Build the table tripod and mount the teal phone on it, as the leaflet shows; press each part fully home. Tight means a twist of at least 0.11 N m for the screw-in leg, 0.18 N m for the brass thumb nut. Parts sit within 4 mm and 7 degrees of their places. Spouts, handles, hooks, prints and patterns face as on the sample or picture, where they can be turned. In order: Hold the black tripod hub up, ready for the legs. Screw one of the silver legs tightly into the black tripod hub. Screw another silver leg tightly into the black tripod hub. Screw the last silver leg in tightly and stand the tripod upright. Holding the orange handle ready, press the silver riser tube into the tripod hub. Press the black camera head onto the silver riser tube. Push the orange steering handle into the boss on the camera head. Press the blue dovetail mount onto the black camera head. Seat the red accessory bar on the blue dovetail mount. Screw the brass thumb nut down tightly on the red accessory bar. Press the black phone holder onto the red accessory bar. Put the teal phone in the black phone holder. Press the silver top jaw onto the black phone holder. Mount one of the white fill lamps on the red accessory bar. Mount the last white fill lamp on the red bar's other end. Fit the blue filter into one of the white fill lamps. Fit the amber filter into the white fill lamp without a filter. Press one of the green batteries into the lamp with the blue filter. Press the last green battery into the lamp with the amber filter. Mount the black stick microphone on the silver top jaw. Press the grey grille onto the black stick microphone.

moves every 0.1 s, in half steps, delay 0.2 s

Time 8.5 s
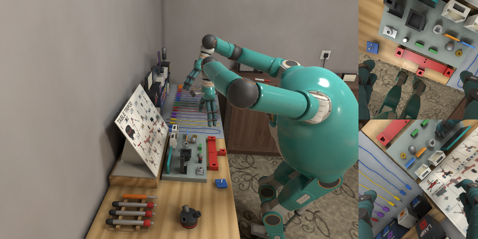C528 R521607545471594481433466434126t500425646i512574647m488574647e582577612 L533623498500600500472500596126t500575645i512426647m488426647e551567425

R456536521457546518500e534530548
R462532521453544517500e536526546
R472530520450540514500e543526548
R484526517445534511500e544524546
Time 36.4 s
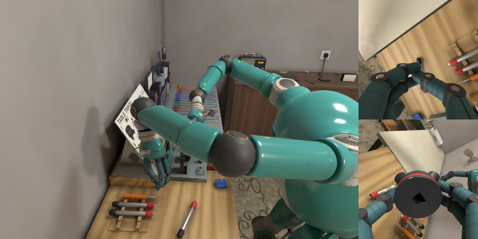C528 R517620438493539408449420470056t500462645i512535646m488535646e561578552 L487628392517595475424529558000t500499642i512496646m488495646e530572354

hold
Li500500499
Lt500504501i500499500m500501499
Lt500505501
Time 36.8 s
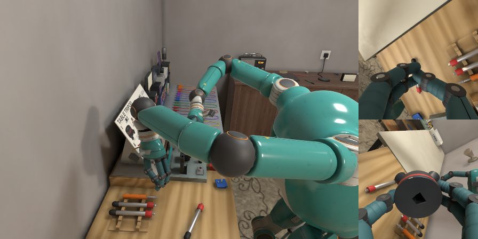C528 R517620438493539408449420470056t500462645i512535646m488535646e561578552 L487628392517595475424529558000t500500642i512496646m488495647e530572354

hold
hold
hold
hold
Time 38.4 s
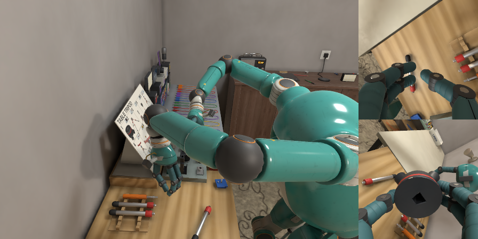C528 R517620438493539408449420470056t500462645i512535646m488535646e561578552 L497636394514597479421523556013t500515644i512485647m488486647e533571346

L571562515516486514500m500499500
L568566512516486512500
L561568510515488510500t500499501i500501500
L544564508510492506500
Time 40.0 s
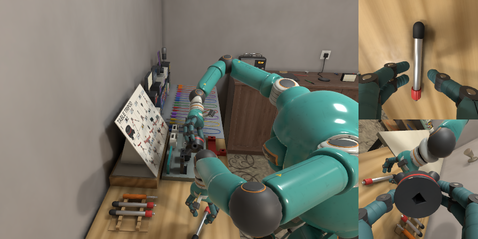C528 R517620438493539408449420470056t500462645i512535646m488535646e561578552 L524671400500600500410500543028t500523646i512478647m488478647e538586331

L500524500
L502520499
hold
L500504500
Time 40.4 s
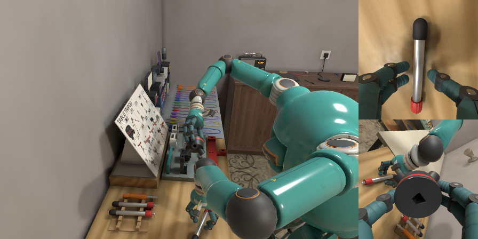C528 R517621438493539408449420470056t500462645i512535646m488535646e561578552 L524679400500600500410500543028t500523646i512478647m488478647e537591332

hold
hold
Lt500496500i500505500m500505500
Lt500495500i500506500m500506500
Lt500495500i500506500m500506500
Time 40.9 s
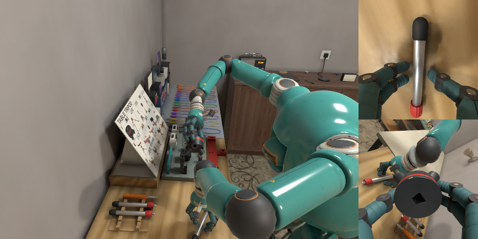C528 R517620438493539408449420470056t500462645i512535646m488535646e561578552 L524680399500600500410500543028t500523646i512478647m488478647e537592332

Lt500495500i500506500m500506500
Lt500495500i500506500m500506500
Lt500495500i500506500m500506500
Lt500499499i500502499m500502499
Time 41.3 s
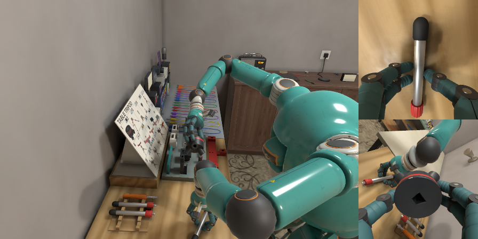C528 R517620438493539408449420470056t500462645i512535646m488535646e561578552 L524680399500600500410500543015t500517646i512485647m488485647e537592332

Lt500486494i500511495m500511495
Lt500473485i500521489m500521489
Lt500465478i500528485m500527485
L500496500
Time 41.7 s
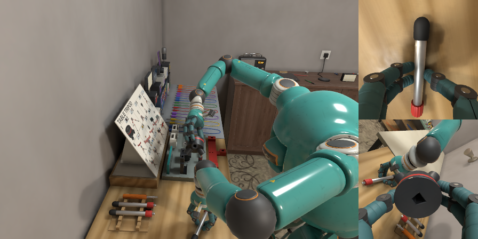C528 R517621438493539408449420470056t500462645i512535646m488535646e561578552 L524680399500600500410500543011t500516645i512488647m488488647e537592332

L500480500
L500460500t500468480m500527486
L498434499500498500500
L496412495497496497500e510446493
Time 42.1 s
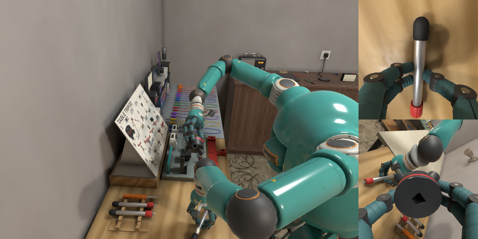C528 R517621438493539408449420470056t500462645i512535646m488535646e561578552 L524677399500600500410500543009t500514644i512488646m488488646e537591332

L491402490492490492500e507440502
L488404487488486487500
L486408487485482483500
L484408486481480485500
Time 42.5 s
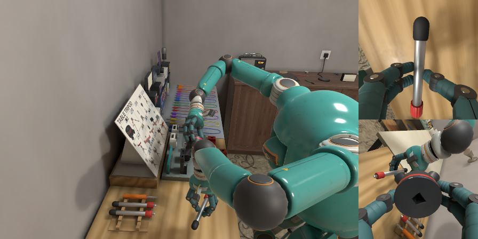C528 R517620438493539408449420470056t500462645i512535646m488535646e561578552 L523659398504600496408505538009t500514644i512488646m488488646e539581330

L484410488479480485500
L484412488479480485500
L484410486479480485500
L484410486477482486500e494456537
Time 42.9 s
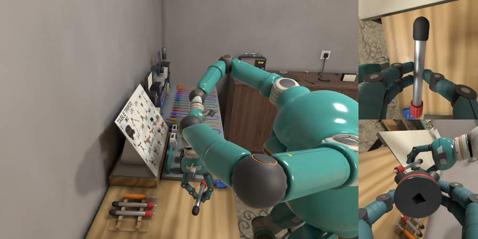C528 R517621437493539408449420470056t500462645i512535646m488535646e561578552 L520639395516597484405520523009t500514644i512488646m488488646e538572334

Re501498502 L484410488477482486500e499438546
L483412490478482488500e507424554
L483412492478484490500e510428557
L483408499481488493500e515428560
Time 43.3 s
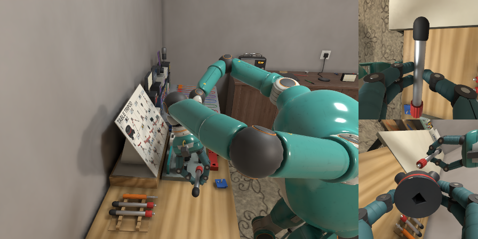C528 R517621437493539408449420470056t500462645i512535646m488535646e561578552 L516620391530591472405532505009t500514644i512488646m488488646e537562342

L490434515488492495500e511444559
L494460531493496498500e508460556
L497486534e503474549
L498504530e502484537
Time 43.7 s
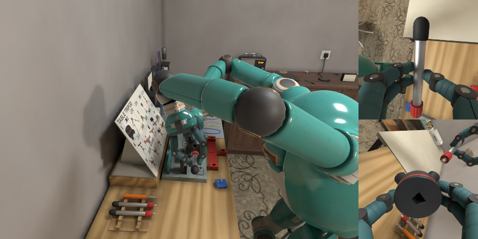C528 R517620438493539408449420470056t500462645i512535646m488535646e561578552 L514604393537586465407537493009t500514644i512488646m488488646e540548355

L501506516e502490520
hold
hold
hold
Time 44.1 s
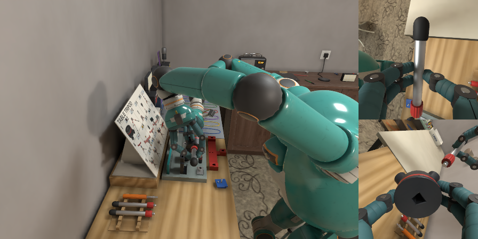C528 R517620438493539408449420470056t500462645i512535646m488535646e561578552 L513604398537586464407537493009t500514644i512488646m488488646e541544363

hold
L501504512
L503510524
L502514531
L502512531
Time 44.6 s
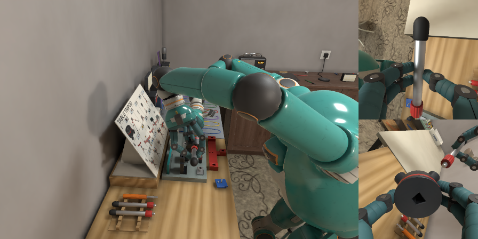C528 R517620437493539408449420470056t500462645i512535646m488535646e561578552 L514604399537586464407537493009t500514644i512488646m488488646e540544363

L503510524
L503508518
L502506514
L500504515
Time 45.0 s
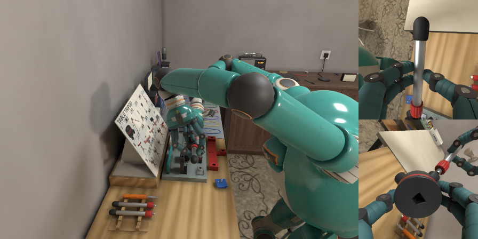C528 R517620438493539408449420470056t500462645i512535646m488535646e561578552 L514607405537586464407537493009t500514644i512488646m488488646e539545368

L499504513
L501504512
L502502508500502508500
L502498501501506518500
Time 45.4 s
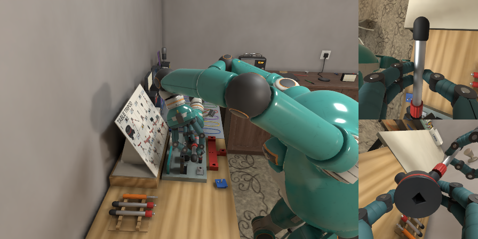C528 R517620438493539408449420470056t500462645i512535646m488535646e561578552 L514608408537586464407537493009t500514644i512488646m488488646e538546370

L504496501502510531500
L506498500503514539500
L506498500504516543500e539456475
L506498500502516545500
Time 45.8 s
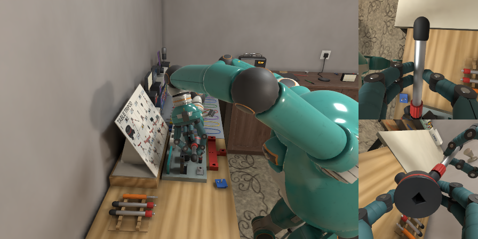C528 R517620438493539408449420470056t500462645i512535646m488535646e561578552 L515608408521591463402522498009t500514644i512488646m488488646e541542368

L506500500503518547500e528476467
L508500500503518547500e513498459
L506500500502516545500e503510460
L504500501502516543500e498514469
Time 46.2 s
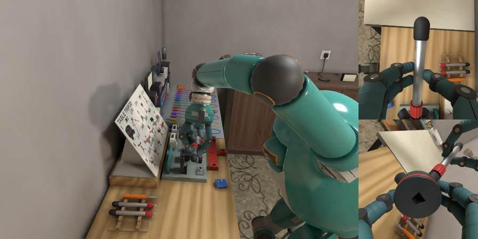C528 R517620438493539408449420470056t500462645i512535646m488535646e561578552 L515608408485592465401488511009t500514644i512488646m488488646e548535362

L504500501503514539500
L504502501502510531500
L502500501502508522500e502500493
L502500499501506516500
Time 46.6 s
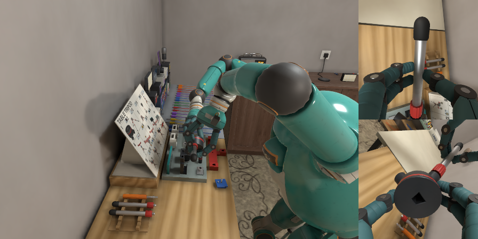C528 R517620438493539408449420470056t500462645i512535646m488535646e561578552 L516608408454584470411459521009t500514644i512488646m488488646e549536355

L501500496e493510491
L500498492e492514488
L498498492t500469481i500528485m500528485e495510489
L498498494
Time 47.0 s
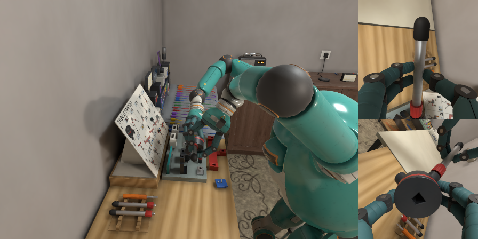C528 R517620438493539408449420470056t500462645i512535646m488535646e561578552 L516608408445579473416451524009t500514644i512488646m488488646e549537353

hold
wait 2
L499500498t500483493i500515494m500515494
L499500502t500499500i500501500m500501500
Lt500501500i500499500m500499500
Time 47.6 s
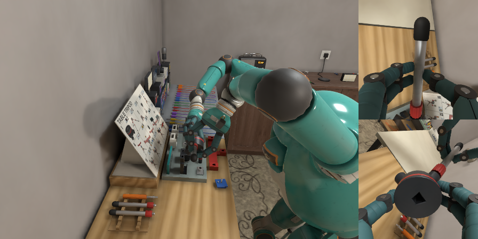C528 R517620437493539408449420470056t500462645i512535646m488535646e561578552 L516608407445579473416451524009t500514644i512488646m488488646e548538352

L500500500t500503500i500498500m500498500
L500498492507502494500t500503499i500497499m500497499
L498496486514502484500t500508500i500491499m500491499
L496494480522500469500t500513500i500484499m500484499
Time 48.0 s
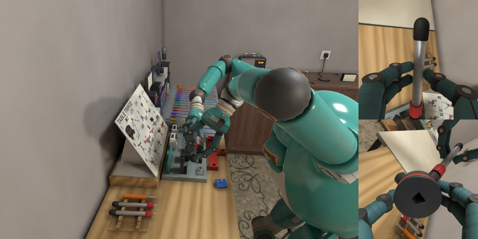C528 R517620438493539408448420470056t500462645i512535646m488535646e561578552 L516608408446580473416451524015t500516645i512485647m488485647e548538353

L494494479527498457500t500511501i500487500m500487500
L492494479532496451500i500492500m500493500
L495496481536494450500i500498500
L495496481538492452500
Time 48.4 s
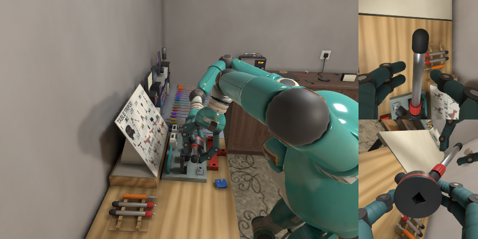C528 R517621438493539408449420470056t500462645i512535646m488535646e561578552 L515607404468594488406470517040t500528645i512472646m488471646e550543340

L495496481541490453500t500501500
L495496481542486457500
L496498480543484461500
L498498478548484470500e527538449
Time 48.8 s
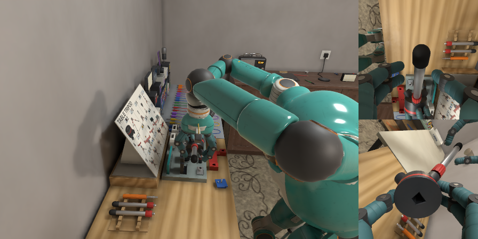C528 R517621438493539408449420470056t500462645i512535646m488535646e561578552 L515606401502599515400501506042t500530645i512471646m488471646e552552329

L498498478552484479500e541538440
L499498475557484490500e554540435
L500500477560486498500
L500500479561488502500
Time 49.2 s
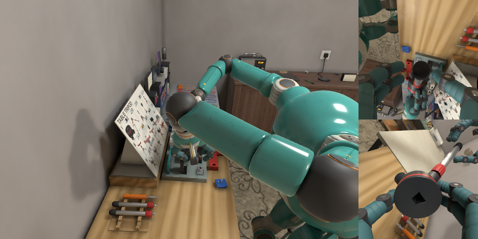C528 R517620438493539408449420470056t500462645i512535646m488535646e561578552 L514605397518585550402521499042t500530645i512471646m488471646e557560318

L500500479558488500500
L501498481552488500500
L500500485544490502500
L500500492534492503500
